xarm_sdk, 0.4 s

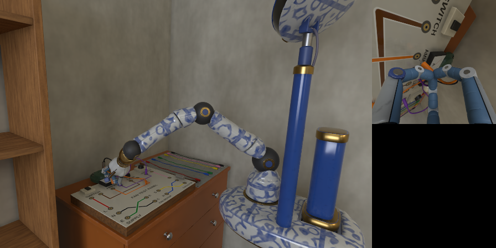R 662 337 998, 70 -13 -70, 69 -12 71, 2, tips 0 -9 130, 8 2 133, -8 2 133. Base. Camera -158 940 1439, 55 -81 -18, -82 -57 4
arm.set_servo_cartesian([662.1, 337.5, 998.3, 134.5, 0.3, 79.9])
arm.set_gripper_position(9)
arm.move_thumb(0.0, -9.2, 130.0)
arm.move_index(8.4, 1.9, 133.4)
arm.move_middle(-8.2, 1.9, 133.4)
base.move(0.0, 0.0, 0.0)

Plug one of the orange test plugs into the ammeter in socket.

arm.set_servo_cartesian([661.2, 338.7, 993.2, 134.3, 0.2, 80.0])
arm.set_gripper_position(0)
arm.move_thumb(0.0, -7.7, 129.4)
arm.move_index(-1.4, -0.8, 126.8)
arm.move_middle(1.5, -1.1, 127.0)
base.move(0.1, -0.1, 0.0)
